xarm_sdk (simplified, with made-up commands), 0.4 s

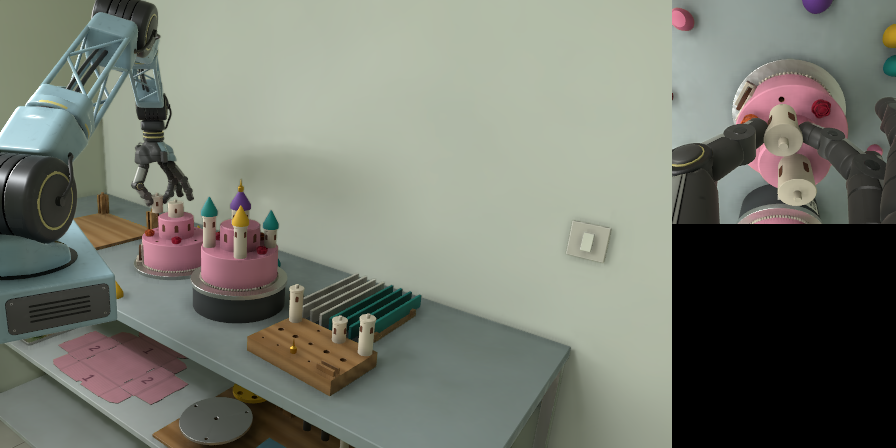R 494 699 200, 2 -2 -100, 98 18 2, 26, tips 0 -26 175, 30 95 176, 0 23 177, -30 96 176. Base. Camera -15 -955 658, 56 78 -29, 82 -57 6
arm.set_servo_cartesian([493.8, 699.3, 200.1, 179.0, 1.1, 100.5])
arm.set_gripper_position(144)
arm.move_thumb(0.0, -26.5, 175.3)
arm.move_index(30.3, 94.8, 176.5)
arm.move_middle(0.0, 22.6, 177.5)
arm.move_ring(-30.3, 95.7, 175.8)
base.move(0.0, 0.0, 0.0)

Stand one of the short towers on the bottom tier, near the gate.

arm.set_servo_cartesian([494.0, 698.4, 187.7, 178.8, 0.8, 100.5])
arm.set_gripper_position(62)
arm.move_thumb(0.0, -14.0, 171.3)
arm.move_index(30.3, 94.4, 176.6)
arm.move_middle(0.0, 3.1, 170.4)
arm.move_ring(-30.3, 95.6, 175.9)
